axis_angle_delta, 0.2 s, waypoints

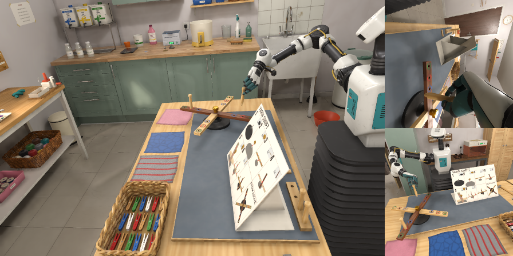R 513 -294 197, 70 11 -71, -14 99 1, 4, tips 16 32 124, 17 57 126, 7 45 63, -10 43 56, -22 42 50. Base. Camera 564 1014 770, 16 -84 -51, -99 -13 -10

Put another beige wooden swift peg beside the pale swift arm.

position: 3.2 -5.2 -0.1; rotation: 0.08 -0.57 -0.82 4.3; gripper: 0.0; thumb: 0.2 1.2 -0.3; index: 0.1 -1.2 -0.4; middle: 0.0 0.0 0.0; ring: 0.0 -0.1 0.0; little: 0.0 0.0 0.0
base: 0.0 -0.1 0.0
